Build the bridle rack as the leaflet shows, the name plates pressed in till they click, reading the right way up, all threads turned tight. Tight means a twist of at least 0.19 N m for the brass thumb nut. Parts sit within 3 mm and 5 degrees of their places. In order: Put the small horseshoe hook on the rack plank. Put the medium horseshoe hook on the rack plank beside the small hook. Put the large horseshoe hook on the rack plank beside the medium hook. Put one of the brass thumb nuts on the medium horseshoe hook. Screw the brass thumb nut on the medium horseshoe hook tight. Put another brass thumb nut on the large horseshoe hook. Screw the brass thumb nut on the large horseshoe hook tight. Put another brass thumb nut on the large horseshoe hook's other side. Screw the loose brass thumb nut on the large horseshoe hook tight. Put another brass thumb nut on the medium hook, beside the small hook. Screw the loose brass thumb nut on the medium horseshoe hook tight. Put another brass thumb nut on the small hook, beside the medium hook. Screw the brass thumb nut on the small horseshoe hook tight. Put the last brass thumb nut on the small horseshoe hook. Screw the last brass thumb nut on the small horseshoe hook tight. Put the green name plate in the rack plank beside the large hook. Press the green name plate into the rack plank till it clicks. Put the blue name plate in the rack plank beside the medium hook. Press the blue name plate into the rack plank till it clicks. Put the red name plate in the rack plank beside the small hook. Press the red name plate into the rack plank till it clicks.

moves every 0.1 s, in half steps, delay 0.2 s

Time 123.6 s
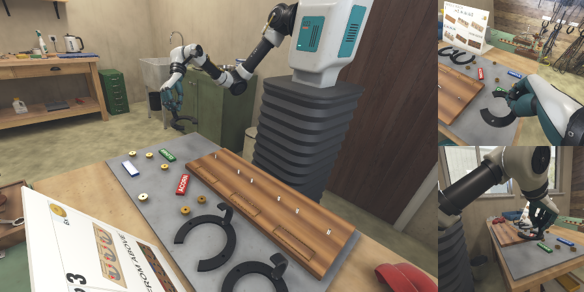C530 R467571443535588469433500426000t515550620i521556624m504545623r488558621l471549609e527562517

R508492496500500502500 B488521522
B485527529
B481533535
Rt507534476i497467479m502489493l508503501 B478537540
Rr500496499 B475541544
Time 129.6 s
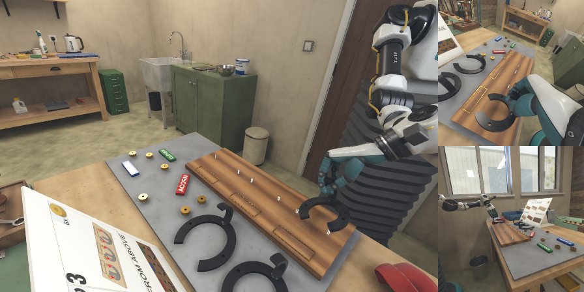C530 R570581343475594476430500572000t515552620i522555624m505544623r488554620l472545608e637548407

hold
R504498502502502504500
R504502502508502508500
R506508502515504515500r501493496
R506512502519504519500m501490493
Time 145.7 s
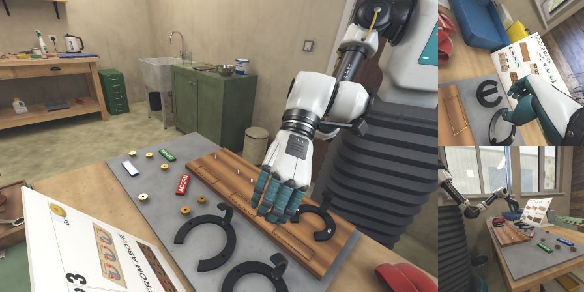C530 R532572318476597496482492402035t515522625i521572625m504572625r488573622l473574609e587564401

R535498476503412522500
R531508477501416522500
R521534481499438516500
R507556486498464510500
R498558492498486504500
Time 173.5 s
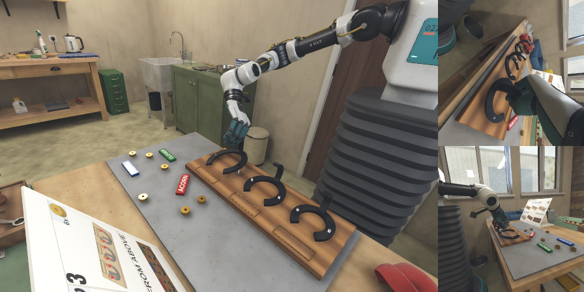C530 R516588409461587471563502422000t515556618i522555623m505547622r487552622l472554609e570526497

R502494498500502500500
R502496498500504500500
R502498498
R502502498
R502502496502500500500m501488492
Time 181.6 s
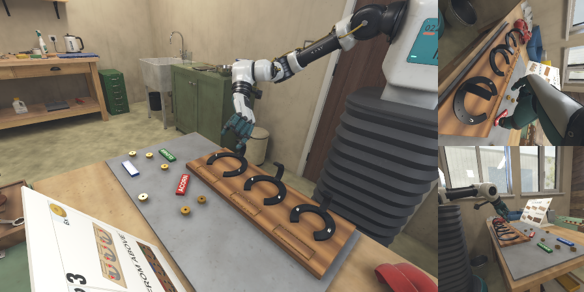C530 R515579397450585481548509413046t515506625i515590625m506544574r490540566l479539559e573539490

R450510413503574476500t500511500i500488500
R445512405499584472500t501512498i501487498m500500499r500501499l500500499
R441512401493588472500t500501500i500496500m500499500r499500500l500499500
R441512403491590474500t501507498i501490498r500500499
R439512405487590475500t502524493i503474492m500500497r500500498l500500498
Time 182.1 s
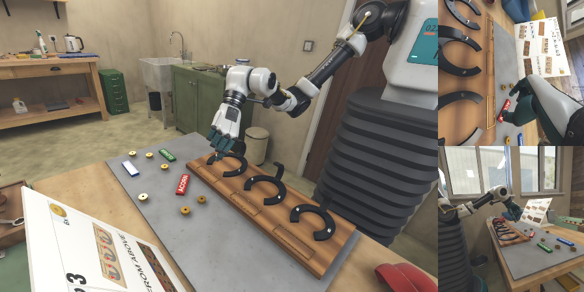C530 R504582379466594507495506400019t515523624i516571625m506544574r490540566l479539559e579561448

R438512409483588479500t500498500i500502500m500501500r500501500l500500501
R438516411479590481500r500500501l500500501
R444522417479584485500m500500502
R449530427479574489500
R463536446482554495500i499502501
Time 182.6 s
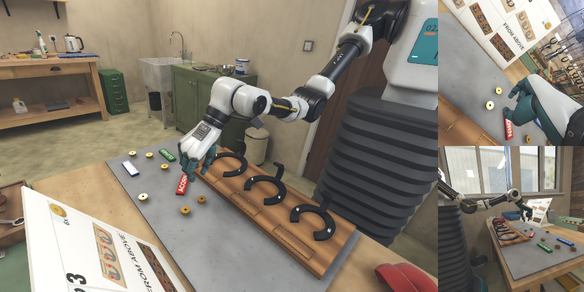C530 R491586357494599510431503428017t515524624i516569625m506544574r490540566l479539560e577553414

R479536471490532500500
R492530492496514502500
R498518502
R500508504498502502500
hold
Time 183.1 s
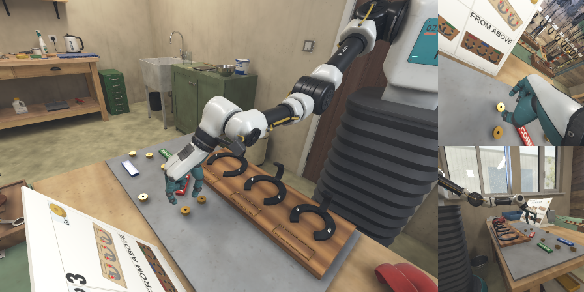C530 R485594347500600501412501453022t515521624i515573626m506543574r490540566l479539560e573541401

hold
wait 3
R504494502
R504494504
hold
hold
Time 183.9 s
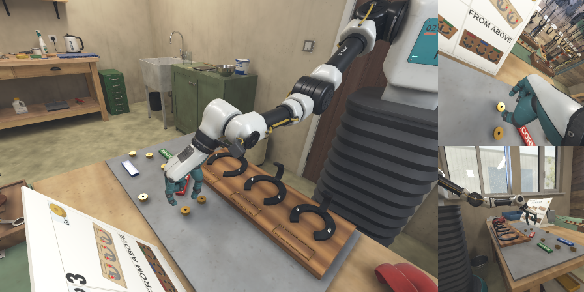C530 R484595347500600500411500454022t515521624i515573626m506543574r490540566l479539560e573541402

hold
R504508502
R504522504
R504538504
R502544504
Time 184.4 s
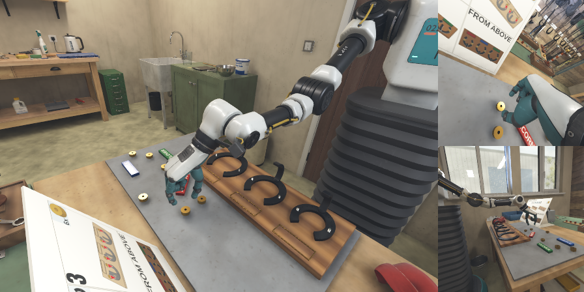C530 R484596348500600500411500454022t515521624i515573626m506543574r490540566l479539560e574542402

R502538502
R504526502
R504512500
R504504500500502500500
hold
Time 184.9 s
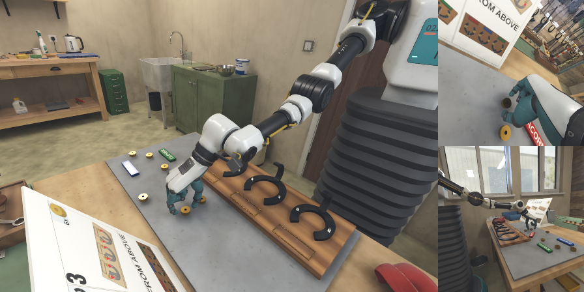C530 R484605349500600500411500454022t515521624i515573626m506543574r490540566l479539560e573540401

R504498500
hold
hold
hold
Rt500505501i500494500
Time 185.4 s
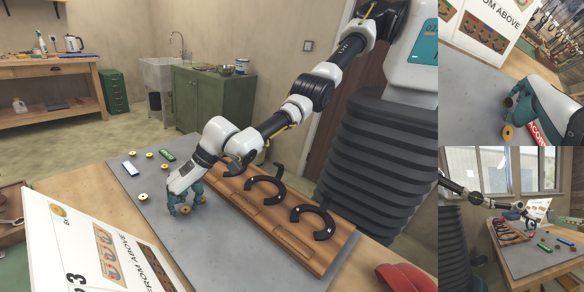C530 R484606349500600500411500455022t515521624i515573626m506543574r490540566l479539560e572539401

hold
Rt500505500i500493499
Rt500506500i500493500
Rt500505500
Rt500505500i501495500
Rt500503499i501495499
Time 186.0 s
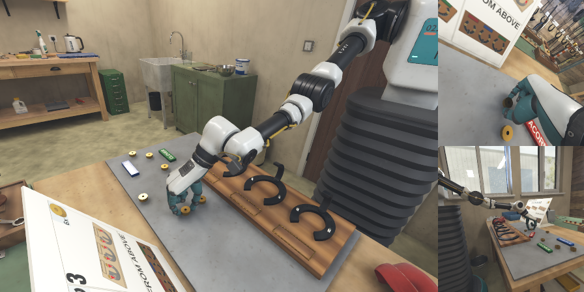C530 R484606348500600500411500455012t515527625i515565626m507543574r490540566l479539560e572539401

Rt501510497i502489497m500500498r500501498l500501498
Rt501516495i502484494m500500497r500500497l501500497
Rt502517495i503483494m500500497l501500497
R502484500t502518495i503482494m500500497r500500497l501501497
R502462500m500500497r500500497l501500497
R512450507498490500500m500500497r500500497l500500498
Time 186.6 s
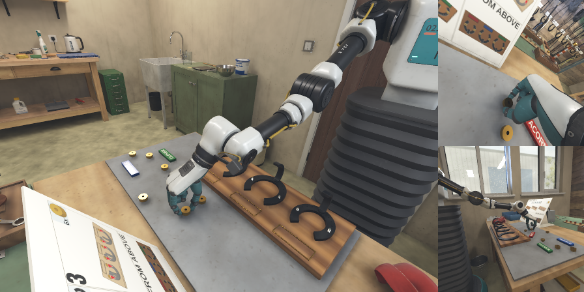C530 R484606349500600501411500455009t515529624i515562625m507544572r490540564l479539557e572539401

R529456517498474500500t501518494m500500497r500500497l500500498
R545466528500460500500
R555470531500450500500m500500497r500501497l500501498
R568470537500436500500
R582474546500422500500m500500497l500501498
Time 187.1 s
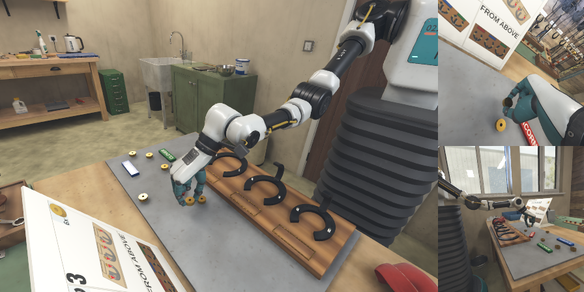C530 R488599351500600500418500443008t516530624i516562626m507544567r491540559l479540554e576548408

R590476552500414500500r499501499
R592478553500412498500
R592478553500412498500m500501499r499501499l500501499
R592478553500410498500
R592480553500410498500
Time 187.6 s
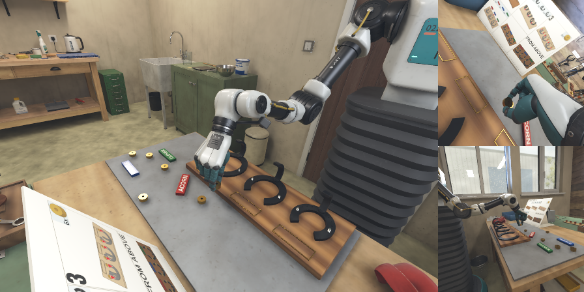C530 R504594361499600500458500409008t516530624i516562626m507544564r490541557l479541551e579559426

R590482550500414498500r500501499
R580492546500424496500
R566502537500436496500
R545516526500456496500
R527522513500474498500
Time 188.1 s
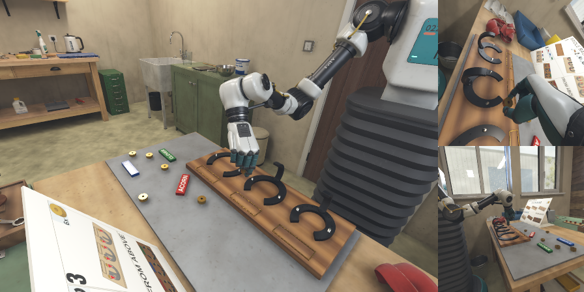C530 R526590374499600500533500405009t516530624i516562626m507545563r490542556l478542551e578561441

R512522507
R506516502500496500500
hold
R502502498
hold
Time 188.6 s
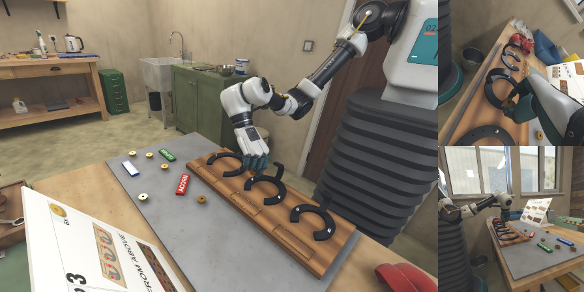C530 R533594377500600500552500415009t516530624i516562626m507545563r490543556l478542551e580562443

hold
hold
hold
Rt502517495
hold
hold
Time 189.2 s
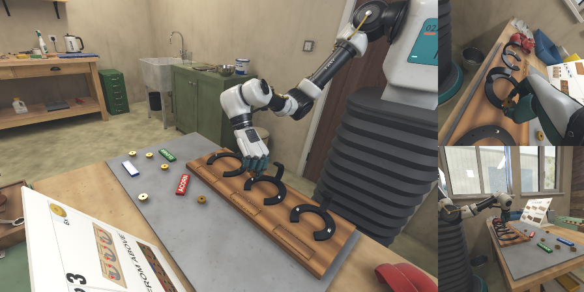C530 R533596377500600500552500415009t516530624i516562626m507545563r490543556l478542551e580562442

R502500500
hold
R502504500
R502504500
R502508500
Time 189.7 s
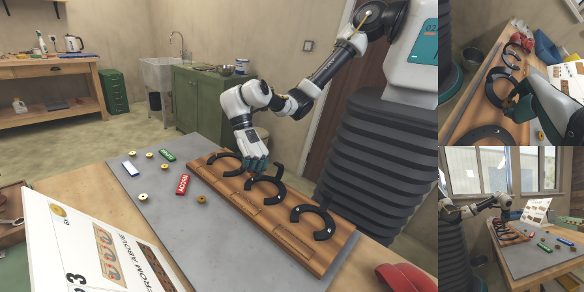C530 R533596377500600500552500415009t516530624i516562626m507545563r490543556l478542551e580562442

R502506500
R502506500500504500500
R502504500500508500500
R502502500500520500500
R502498500500530500500
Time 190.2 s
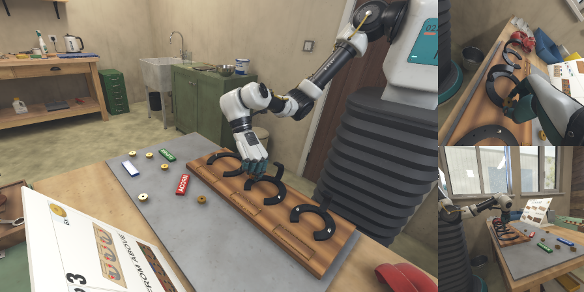C530 R532598377500600500551500414009t516530624i516562626m507545563r490543556l478542551e580562442

R504496502500534500500
R504496502500530500500
R502498500500520500500
R502498500500512500500
hold
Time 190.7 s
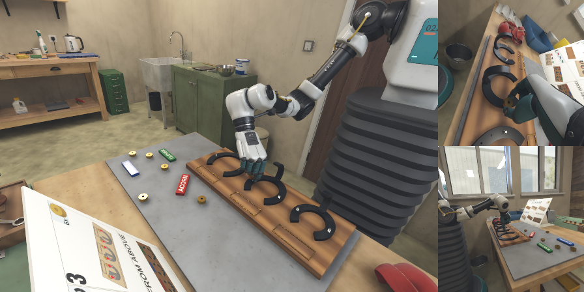C530 R532599378500600499531499405009t515530624i516562626m507545563r490543556l478542551e583564447

Rt503515496i502484495
hold
hold
Rt500504499i501496499m500500501r500500501l500500501
Rt499496500i500504500m500500502r500499502
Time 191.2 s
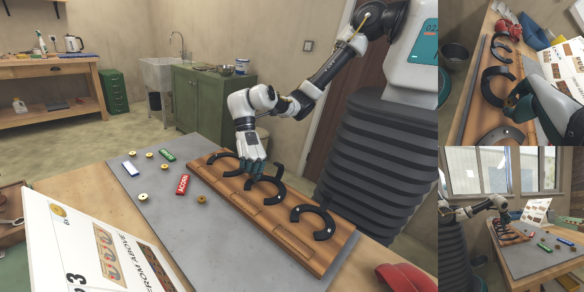C530 R532599378500600499528499404009t516529624i516562626m507545563r490543556l478542551e584564448

Rt498496500i502504500m500500503l500499502
Rt493498500i506502500m500500503r500499502l501499502
Rt488502500i511498500r500500502l501499502
Rt486506500i513494500m500500502r500500502
Rt491508500i509493500l500500501
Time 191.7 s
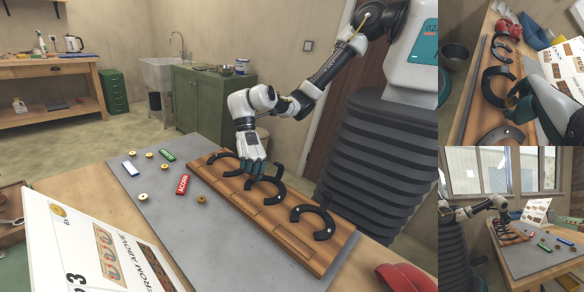C530 R532599378500600500528499404014t511526624i520566626m507545566r490541558l478541553e584564448

Rt498508500i502492499m500500502r500500501l500500501
Rt505510499i496491498r500500501
Rt508510499i494490497r500500501
Rt509505500i495492498l501500501
Ri495493498r500500501
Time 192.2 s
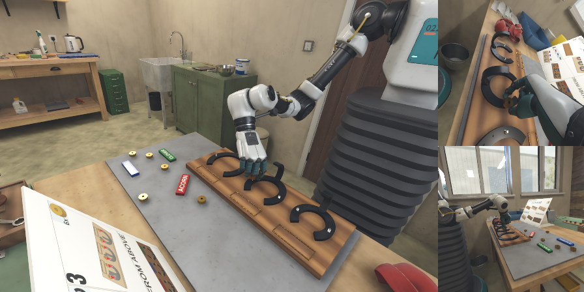C530 R532599378500600499528499404000t502536624i529557626m507545569r490541560l478541554e584564448

Rt509504499i494493497m500500501
R502496500502502502500t510505498i494493497
Rt510506498i494493497
Rt511507498i494492497
R502496500500500500500t510508497i494491496
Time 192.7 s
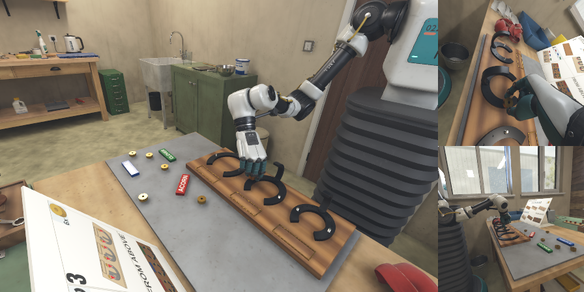C530 R532599378500600500528500404004t506533625i525560626m507545570r490541561l479541555e584564448

Rt510509497i495491497
hold
Rt504499500i498501500
Rt502496500i499504500
hold
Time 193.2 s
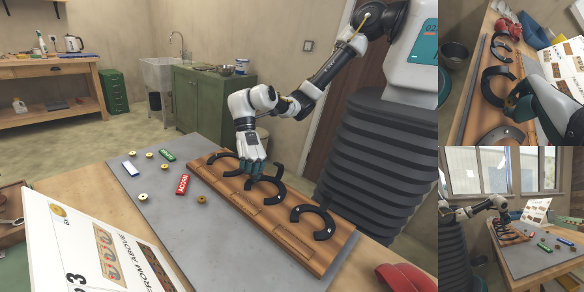C530 R532599378500600500528500404009t516529625i516563626m507545570r490541561l479541555e584564448

Rt496497500i504503500
Rt489501500i510499500
Rt485505500i514495500
Rt486507499i512493499
Rt494508499i505492499
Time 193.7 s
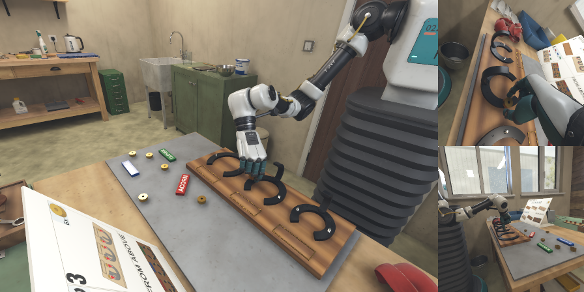C530 R532598378500600500527500404014t510526625i522566626m507545570r490541561l479541555e584564448

Rt502509499i498491498
Rt508511499i494490498
Rt509507500i494492498
hold
Rt509505499i495493497
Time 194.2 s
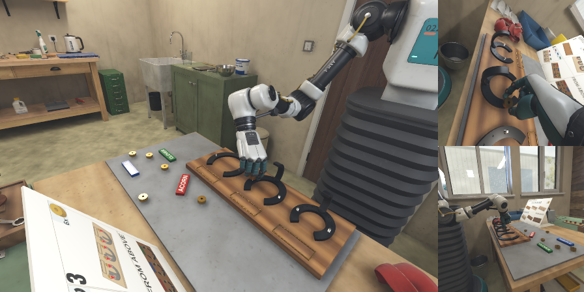C530 R532599378500600500527500404001t503535624i529558626m507545570r490541561l479541555e584564448

Rt510505499i495493497
Rt511505498i494493497
Rt511506498i493493497
Rt511508498i493492497
R502498500t510509498i494491497
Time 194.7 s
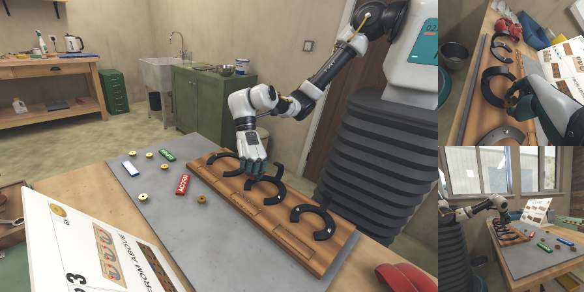C530 R532598378500600500528500404006t507532624i524561626m507545570r490541561l479541555e584564448

Rt509510497
Rt505500499i498500499
Rt503498499i499502499
Rt502496500i499504500
Rt499497500i501503500
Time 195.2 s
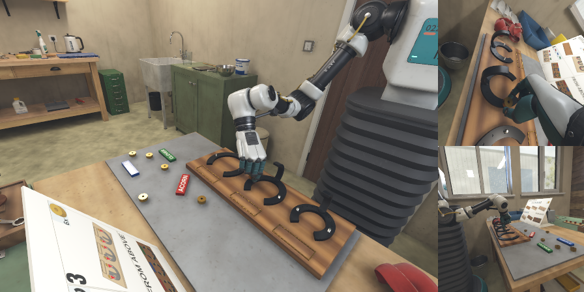C530 R532599378500600500528500404011t515528625i515564626m507545570r490541561l479541555e584564448

Rt492499500i507501500
Rt486503500i513497500
Rt485507500i514493500
Rt491508500i509492500
Rt500509500i501491499
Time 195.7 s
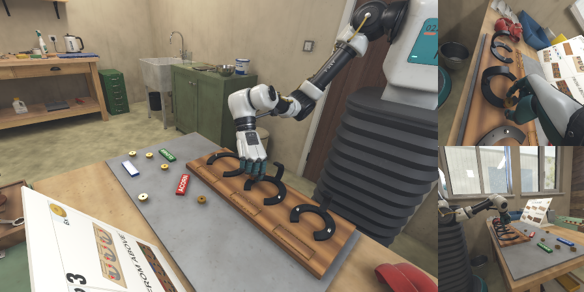C530 R532599378500600500527500404013t506527625i525565626m507545570r490541561l479541555e584565448

Rt507510499i495490498
Rt509510499i494489497
Rt509506500i495492498
Rt509505499i495492497
Rt510505499i494493497
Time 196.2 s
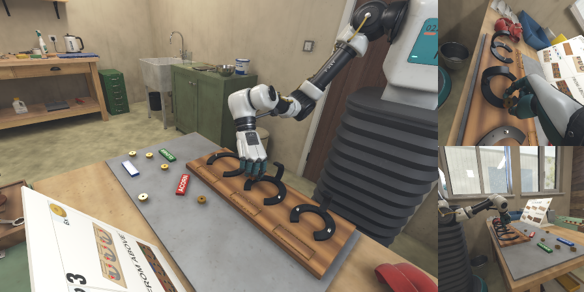C530 R532599378500600500527500404001t502535624i529558626m507545570r490541561l479541555e585565448

R502498500t510506498i493493496
Rt511506498i493492497
Rt511507498i493491497
Rt511508497i494491497
Rt509510497i495490497
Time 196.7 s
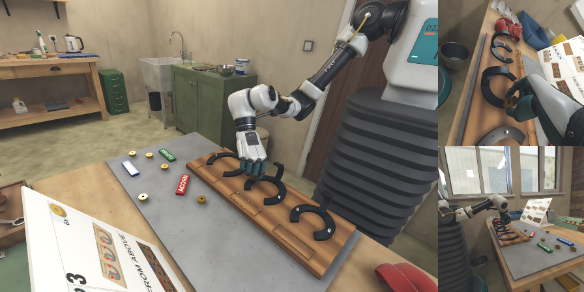C530 R532599378500600500528500404007t509531625i523562626m507545570r490541561l479541555e584564448

hold
Rt502499500i498501500
Rt501496500i499504500
Rt499496500i500504500
Rt495497499i505502499
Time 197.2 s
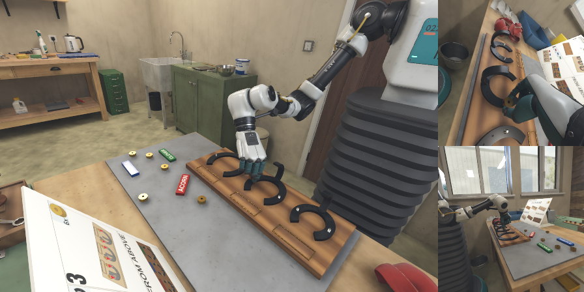C530 R532599378500600500528500404011t516528625i515564626m507545570r490541561l479541555e584564448

Rt488501500i511499500
Rt485506500i514495500
Rt488508500i511493500
Rt496509499i504492499
Rt504510499i498490498
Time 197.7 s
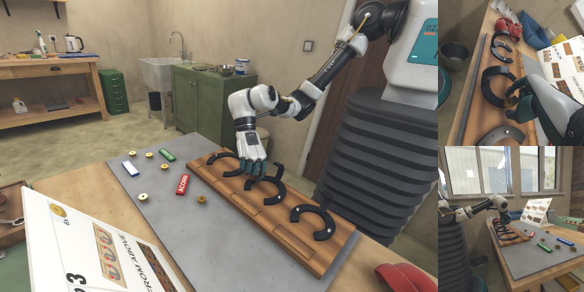C530 R532599378500600500527500404013t506527625i525565626m507545570r490541561l479541555e584565448

Rt508510499i494489497
Rt509506500i495492498
Rt508505500i495493498
Rt509505499i495493497
Rt509505499i494493497
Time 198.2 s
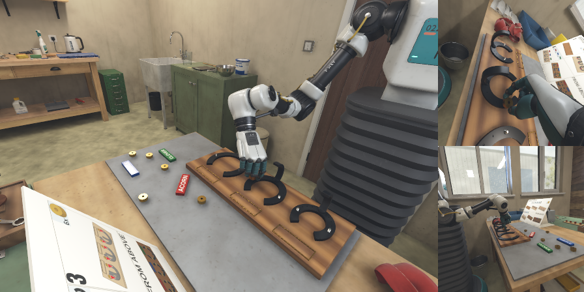C530 R532599378500600500527500404001t503535624i528557626m507545570r490541561l479541555e585565448

Rt510505498i493493497
Rt511506498i493493497
Rt511507498i494492497
Rt510509497i495491497
Rt509510497
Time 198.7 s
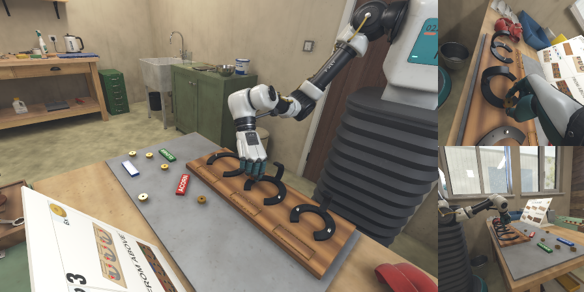C530 R532599378500600500528500404008t509530625i521562626m507545570r490541561l479541555e584565448

Rt504500500i497500500
Rt503497500i499503500
Rt502496500i499504500
Rt498497499i503503499
Rt491500499i509501499
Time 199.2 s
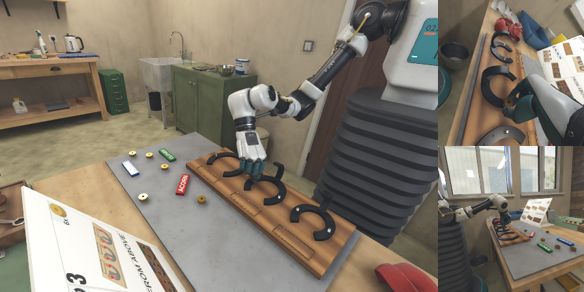C530 R532599378500600500528500404012t516527625i515565626m507545570r490541561l479541555e584564448

Rt485504500i513496500
Rt485507500i513493500
Rt492508500i507492500
Rt501510500i500491499
Rt507511499i494490498
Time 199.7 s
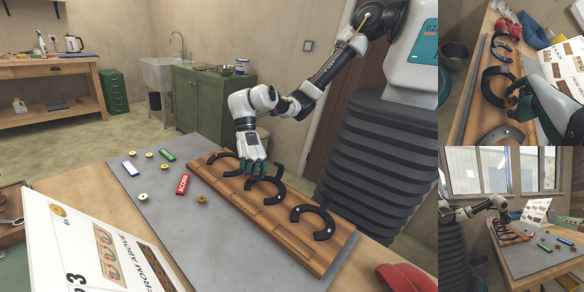C530 R532599378500600500527500404008t501530625i530562626m507545570r490541561l479541555e584565448

Rt508510499i493490497
Rt509505499i495492497
Ri495493497
Rt510505499i495493497
Rt511505498i494493497
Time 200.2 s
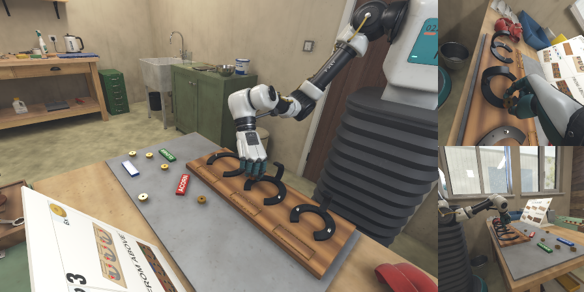C530 R533599378500600500527500404001t503535624i528558626m507545570r490541561l479541555e585565448

Rt511506498i493493497
Rt511508498i493492497
Rt510509498i494491497
Rt509510497
Rt508511497
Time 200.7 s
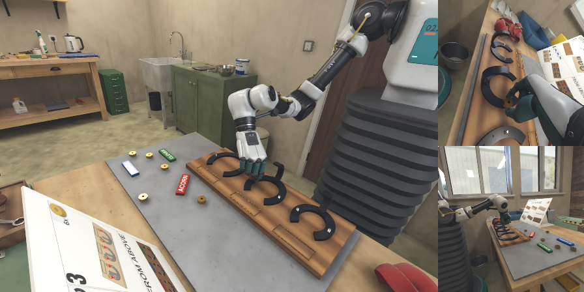C530 R532599378500600500528500404009t510530625i519562626m507545570r490541561l479541555e584565448

Rt504498499i499502499
Rt503496500i499504500
Rt500496500i500504500
Rt494499500i506502500
Rt487502500i512498500
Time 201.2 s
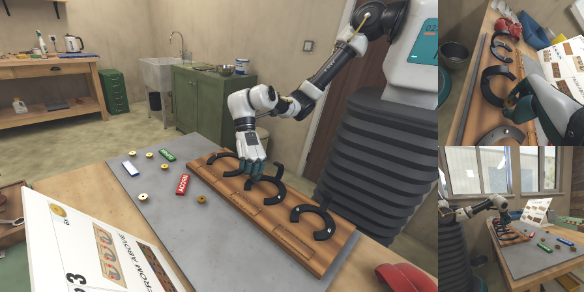C530 R532599378500600500528500404013t516527624i516565626m507545570r490541561l479541555e584564448

Rt484506500i514494500
Rt489508500i509492500
Rt497509499i502492499
Rt505510499i496490498
Rt509510499i494489497
